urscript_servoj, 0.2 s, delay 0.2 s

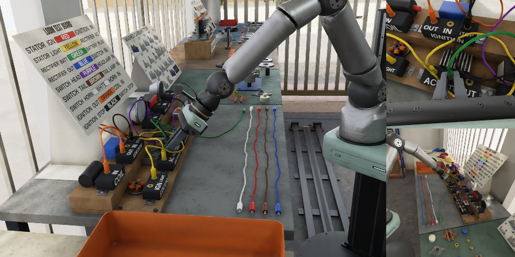R joints 6 31 -19 102 12 6 2, 653 -255 59, 58 -35 -73, -52 -86 0, 10. Torso joints 425. Base. Camera 1241 560 527, -59 -71 -39, -75 65 -5
servoj([0.0969, 0.5418, -0.3319, 1.7864, 0.2056, 0.1021, 0.0289])
rq_move(232)
set_torso([0.425])
set_base([0.000, 0.000, 0.0000])

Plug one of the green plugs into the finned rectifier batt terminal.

servoj([0.0978, 0.5392, -0.3315, 1.7892, 0.2051, 0.1020, 0.0279])
rq_move(208)
set_base([0.000, 0.000, -0.0002])
